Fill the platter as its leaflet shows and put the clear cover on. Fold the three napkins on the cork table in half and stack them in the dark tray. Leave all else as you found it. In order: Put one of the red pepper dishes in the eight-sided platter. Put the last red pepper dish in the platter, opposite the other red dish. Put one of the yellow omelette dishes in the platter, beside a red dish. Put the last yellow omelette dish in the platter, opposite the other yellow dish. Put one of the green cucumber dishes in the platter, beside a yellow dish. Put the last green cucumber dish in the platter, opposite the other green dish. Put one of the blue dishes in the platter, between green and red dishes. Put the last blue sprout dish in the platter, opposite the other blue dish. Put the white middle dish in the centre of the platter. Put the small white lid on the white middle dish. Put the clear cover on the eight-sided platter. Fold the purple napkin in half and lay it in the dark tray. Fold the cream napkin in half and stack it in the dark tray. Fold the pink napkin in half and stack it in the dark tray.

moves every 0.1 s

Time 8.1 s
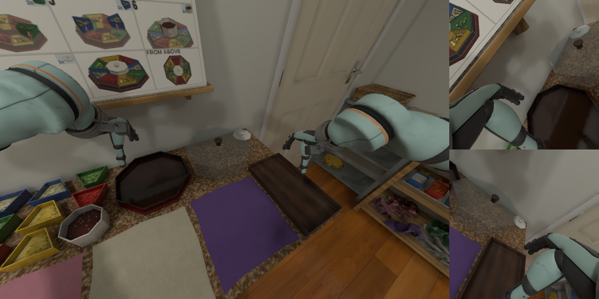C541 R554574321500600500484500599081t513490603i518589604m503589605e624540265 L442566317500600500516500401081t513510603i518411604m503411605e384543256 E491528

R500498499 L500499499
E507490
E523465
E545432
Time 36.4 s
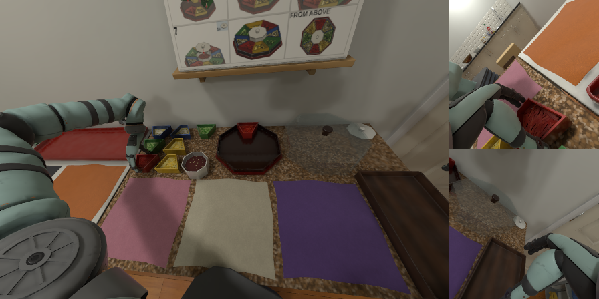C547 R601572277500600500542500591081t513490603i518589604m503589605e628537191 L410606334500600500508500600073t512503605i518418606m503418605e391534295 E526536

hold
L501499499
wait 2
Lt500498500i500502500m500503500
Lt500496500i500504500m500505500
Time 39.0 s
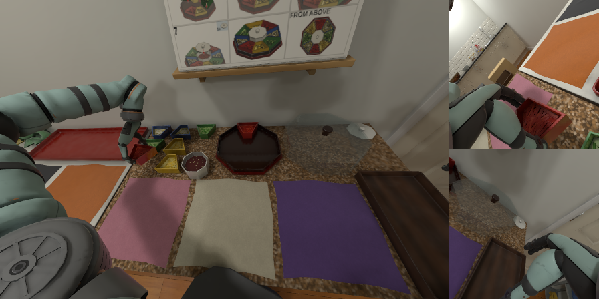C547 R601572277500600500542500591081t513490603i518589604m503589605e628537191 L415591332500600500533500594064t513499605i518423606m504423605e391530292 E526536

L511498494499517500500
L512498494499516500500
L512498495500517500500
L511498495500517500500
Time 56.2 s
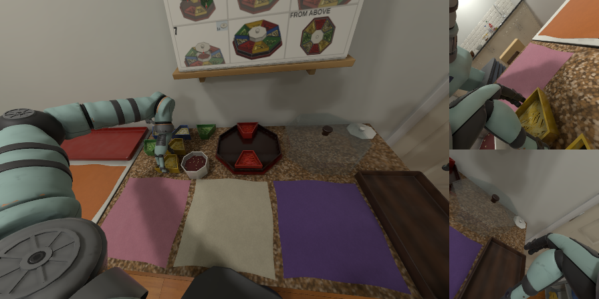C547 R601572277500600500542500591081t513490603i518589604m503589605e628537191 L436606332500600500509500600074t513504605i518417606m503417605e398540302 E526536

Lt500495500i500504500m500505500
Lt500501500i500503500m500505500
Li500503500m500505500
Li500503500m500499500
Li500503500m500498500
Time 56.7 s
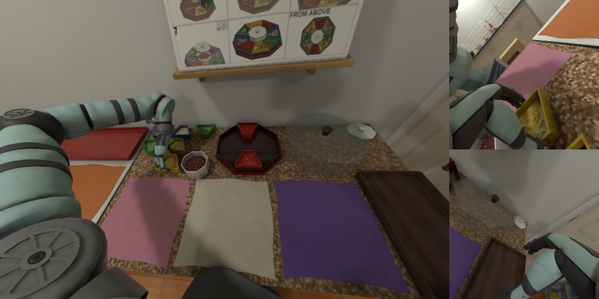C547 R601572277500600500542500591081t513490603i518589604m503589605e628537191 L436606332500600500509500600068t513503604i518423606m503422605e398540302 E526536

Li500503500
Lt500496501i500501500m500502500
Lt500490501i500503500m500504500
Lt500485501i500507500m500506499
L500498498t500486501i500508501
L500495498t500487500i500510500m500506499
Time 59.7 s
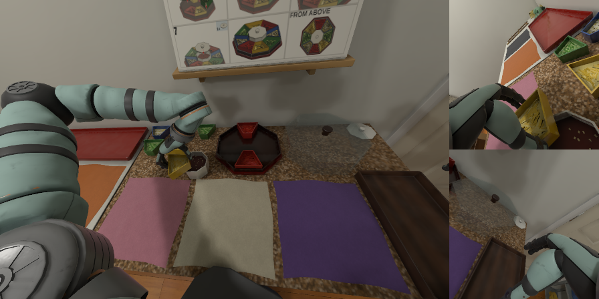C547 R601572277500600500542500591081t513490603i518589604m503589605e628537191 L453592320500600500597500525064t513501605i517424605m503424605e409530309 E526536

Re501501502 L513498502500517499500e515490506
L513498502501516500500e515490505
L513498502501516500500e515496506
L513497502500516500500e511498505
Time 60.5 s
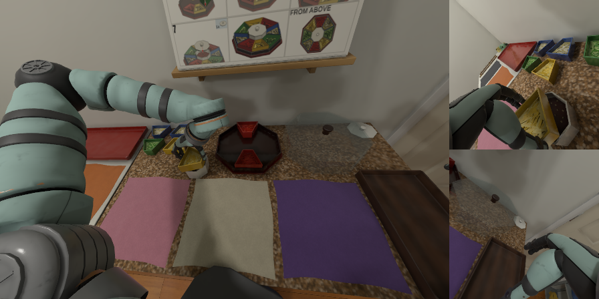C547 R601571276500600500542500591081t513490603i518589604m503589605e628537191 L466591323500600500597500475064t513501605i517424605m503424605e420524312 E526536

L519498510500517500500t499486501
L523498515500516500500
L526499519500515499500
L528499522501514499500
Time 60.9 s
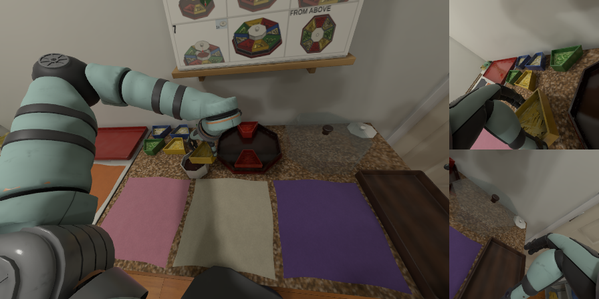C547 R601571276500600500542500591081t513490603i518589604m503589605e628537191 L474591328500600499589500454064t512501605i517425605m503424605e427523314 E526536

L528499524501513500500
L528499525500512500500
L527499525500511499500
L527499525501511499500
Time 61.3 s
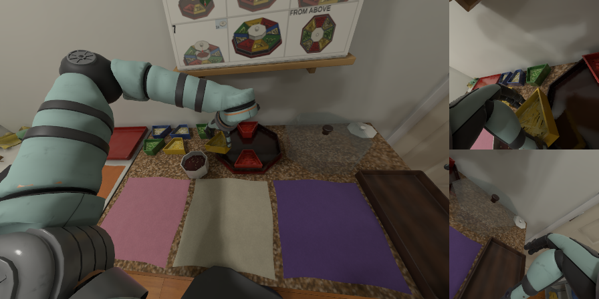C547 R601571276500600500542500591081t513490603i518589604m503589605e628537191 L488591341499600499577500436064t512501605i517425605m503424605e437523317 E526536

L527500524501512499500
L526501524501511499500
L521504519501509499500t501486501e516513504
L512509511
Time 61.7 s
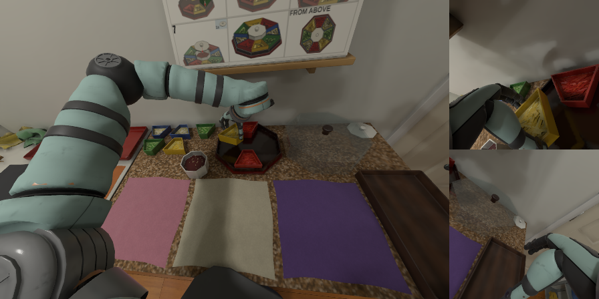C547 R601571276500600500542500591081t513490603i518589604m503589605e628537191 L500593351499600499566500425064t512501605i517425605m503424605e445527318 E526536

L503512506501502499500
L498512505
L497510507
L497506509500500499500
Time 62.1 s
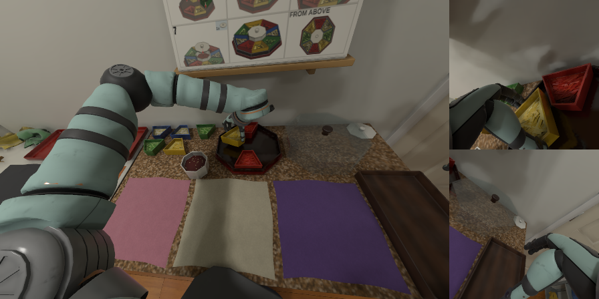C547 R601571277500600500542500591081t513490603i518589604m503589605e628537191 L501599354500600500564500423064t512501605i517424605m503424605e447531319 E526536

L496504509
L497502507
L498500505
L498500503
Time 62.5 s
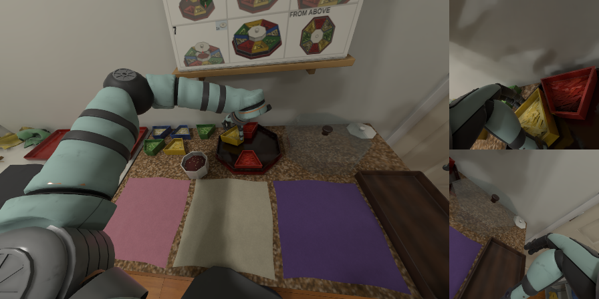C547 R601571277500600500542500591081t513490603i518589604m503589605e628537191 L500601358500600499564500423064t512501605i517424605m503424605e446533320 E526536

hold
hold
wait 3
Lt502487501
hold
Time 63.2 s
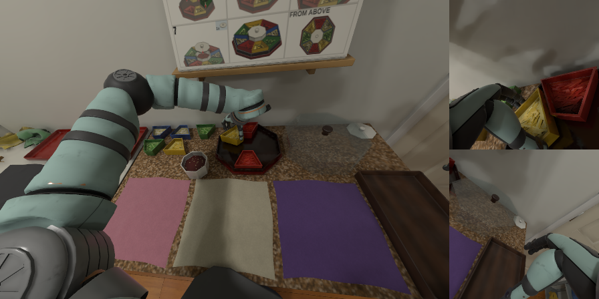C547 R601571277500600500542500591081t513490603i518589604m503589605e628537191 L500601358500600500564500423064t512501605i517424605m503424605e446533320 E526536

hold
L498498500
L498499502
L498499504
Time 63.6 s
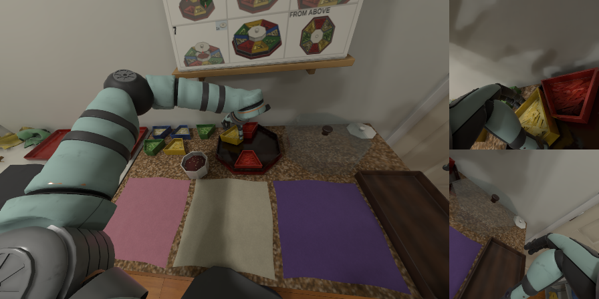C547 R601571277500600500542500591081t513490603i518589604m503589605e628537191 L499602359500600500564500423064t513501605i517424605m503424605e446533320 E526536

L498500505
L498500507t499487501i500509501
L497500508
L497500507
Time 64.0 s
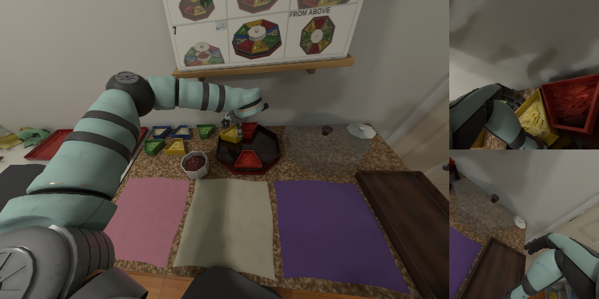C547 R601571277500600500542500591081t513490603i518589604m503589605e628537191 L499602362500600499564500423064t513501605i518425606m503424605e446534320 E526536

L498500505
L499499504
L499499502
L499500501
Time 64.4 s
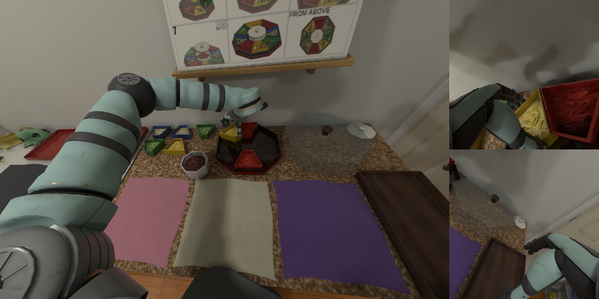C547 R601571277500600500542500591081t513490603i518589604m503589605e628537191 L498603364500600500564500423064t512501605i518425606m503424605e447535320 E526536

hold
hold
L499499499
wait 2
Lt500493501i500504500m500502500
Lt500501500i500501500m500501500
Li500499500m500499500
Lt500501500i500498500m500498500
Lt500501500i500498500m500497500
Lt500502500i500497500m500497500
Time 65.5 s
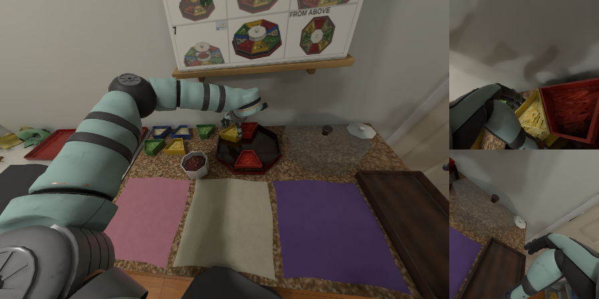C547 R601571277500600500542500591081t513490603i518589604m503589605e628537191 L498603364500600500564500423070t512504605i518422606m503421605e447535320 E526536

Lt500502500m500497500
Li500497500m500495500
Li500497500
Li500497500
hold
Li500499500
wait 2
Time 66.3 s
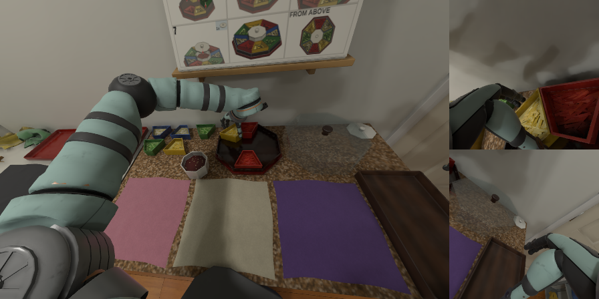C547 R601571277500600500542500591081t513490603i518589604m503589605e628537191 L498603364500600500564500423077t512506605i518416606m503416605e447535320 E526536

L499497499
L499495499
L499492499
L498490498
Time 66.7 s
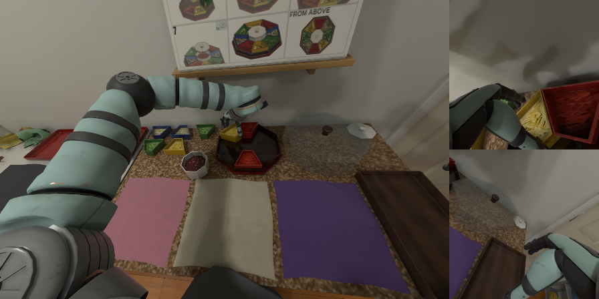C547 R601571277500600500542500591081t513490603i518589604m503589605e628537191 L498601364500600500564500423077t512506605i518416606m503416605e447534320 E526536

L494488494500502500500
L489488488500504500500
L481490481500507500500
L473492477500511500500
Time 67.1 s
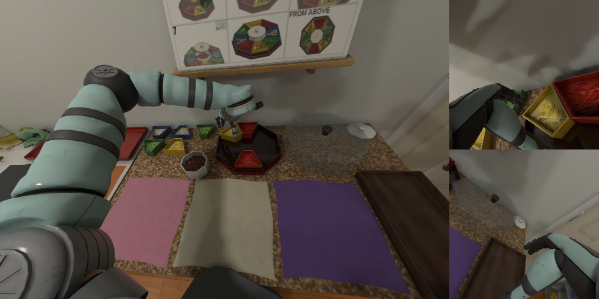C547 R601571277500600500542500591081t513490603i518589604m503589605e628537191 L492597358500600500557500418077t512506605i518416606m503416605e439530319 E526536

L466494479500513500500
L462496484499514500500
L458498491499516501500
L456499497499517501500
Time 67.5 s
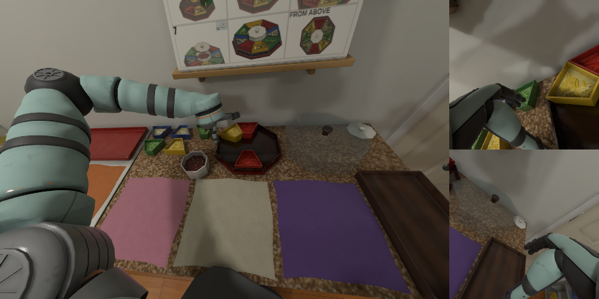C547 R601571277500600500542500591081t513490603i518589604m503589605e628537191 L476596353500600500537500407077t512506605i518416606m503416605e419527313 E526536

L456499499500516500500
L455500500500516500500
L455499500499516500500
L456499500499516500500
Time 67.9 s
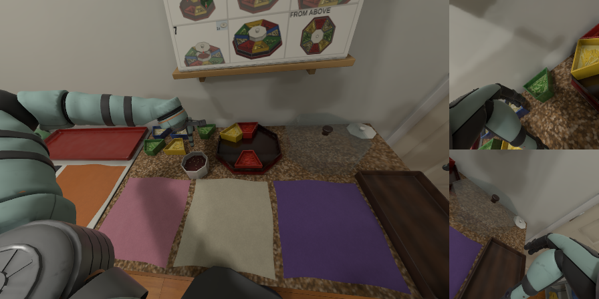C547 R601571277500600500542500591081t513490603i518589604m503589605e628537191 L459596353500600500516500401077t512506605i518416606m503416605e398527299 E526536

L456499500500516500500
L459500501500515500500
L469504501500511500500
L480508501500506500500
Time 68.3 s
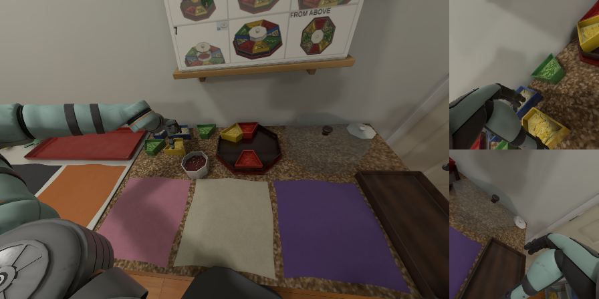C547 R601571277500600500542500591081t513490603i518589604m503589605e628538191 L441598354500600500493500400077t512506605i518416606m503416605e387527286 E526536

L489508502
L495507501
L498505500
L498502499
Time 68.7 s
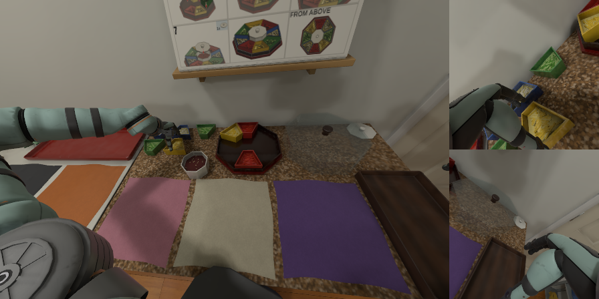C547 R601571277500600500542500591081t513490603i518589604m503589605e628537191 L438602354500600500492499400077t512506605i518416606m503416605e386527285 E526536

L499500499
hold
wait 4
L501498499
hold
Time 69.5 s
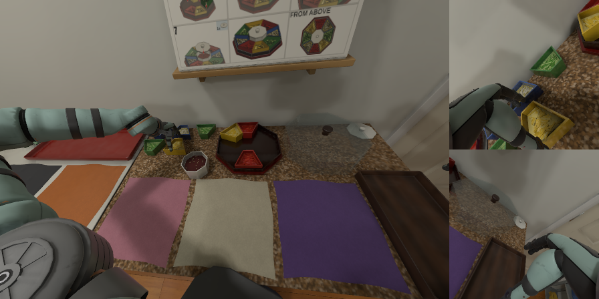C547 R601571277500600500542500591081t513490603i518589604m503589605e628537191 L438602354500600500492500400077t512506605i518416606m503416605e386527285 E526536

hold
hold
L500499499
L500500499
L500502499
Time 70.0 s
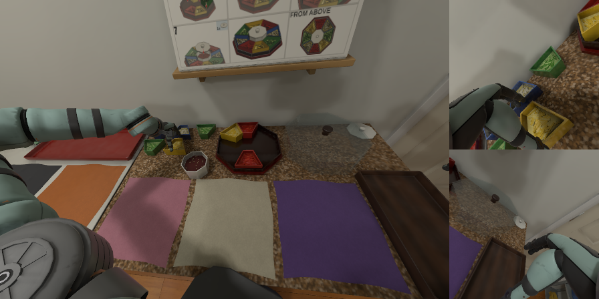C547 R601571277500600500542500591081t513490603i518589604m503589605e628537191 L439602354500600500492500400077t512506605i518416606m503416605e386527285 E526536

L500504499
L500505499
L499505499
L499504499
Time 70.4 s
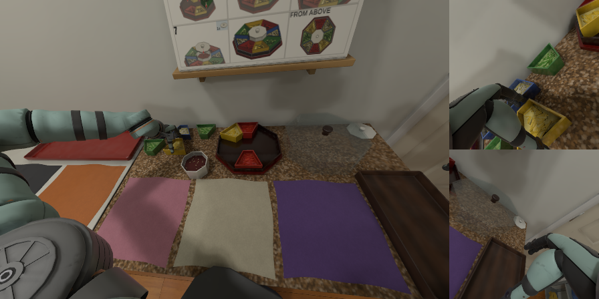C547 R601571277500600500542500591081t513490603i518589604m503589605e628537191 L438605354500600500492500400077t512506605i518416606m503416605e386528286 E526536

L500503498
L500502498
L500500499
hold
hold
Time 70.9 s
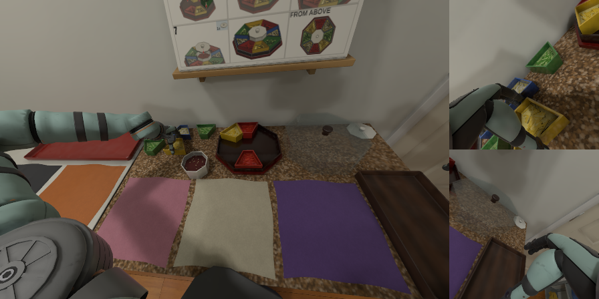C547 R601571277500600500542500591081t513490603i518589604m503589605e628537191 L438606354500600500492500400077t512506605i518416606m503416605e387528287 E526536

Lt501497500i500501500m500503500
Lt501495500i500503500m500505500
Lm500505500
Lt500496500i500503499m500505500
Lt500496500i500502499m501500500
